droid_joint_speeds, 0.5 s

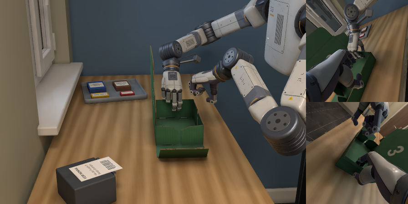R joints 52 49 -71 108 86 -56 -41, 444 -103 44, 2 2 -100, 2 100 2, 3, tips 16 36 122, 25 54 124, 6 55 123, -10 43 54, -22 42 51. L joints 36 37 -66 139 22 -70 42, 368 -3 113, 12 -19 -97, -71 67 -22, 24, tips 17 -19 106, 16 -74 108, 7 -43 74, -10 -40 66, -21 -39 60. Torso joints 741. Base. Camera 620 1270 579, -6 -94 -35, -100 7 0

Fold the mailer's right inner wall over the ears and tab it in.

[0.00, 0.00, 0.00, 0.00, 0.00, 0.00, 0.00, 1.00, 0.000, 0.000, 0.000, 0.000, 0.000, 0.000, 0.000, 0.000, 0.000, 0.000, 0.000, 0.000, 0.000, 0.000, 0.000, -0.21, -0.71, -0.31, -0.24, -0.97, -0.77, 0.39, 0.74, 0.000, 0.000, 0.000, 0.000, 0.000, 0.000, 0.000, 0.000, 0.000, 0.000, 0.000, 0.000, 0.000, 0.000, 0.000, 0.000, 0.000, 0.000, 0.000]
